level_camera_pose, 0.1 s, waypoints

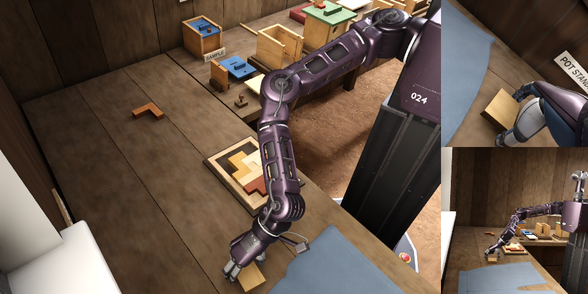R 50 773 349, 0 100 0, -88 0 -48, 69, tips 13 -1 104, 20 80 105, 6 81 106, -8 33 55, -18 32 50. Base. Camera 795, -1 72 70, 100 1 0
R513693337500600500412500452069t500500500i500500500m500500500r500500500l500500500 B500500500

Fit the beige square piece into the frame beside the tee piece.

R513693337500600500412500452058t500505500i500493500m500496500l500500499
